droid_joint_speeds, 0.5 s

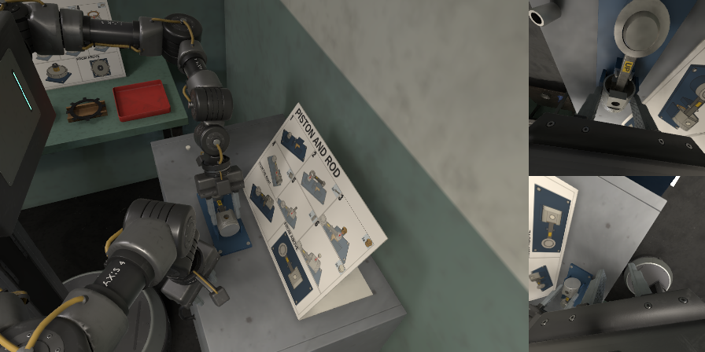R joints 102 46 -108 122 -68 -6 19, 485 -260 133, 18 13 -98, -54 -81 -21, 40. L joints 80 15 -96 93 -54 -10 88, 532 -26 55, 12 -45 -88, 96 27 -1, 50. Torso joints 826. Camera 537 -639 898, 9 66 -75, 99 -9 4

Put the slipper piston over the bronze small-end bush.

[0.00, 0.00, 0.00, 0.00, 0.00, 0.00, 0.00, 0.63, 0.00, 0.01, 0.00, 0.00, 0.00, 0.00, -0.01, 0.43, 0.000]
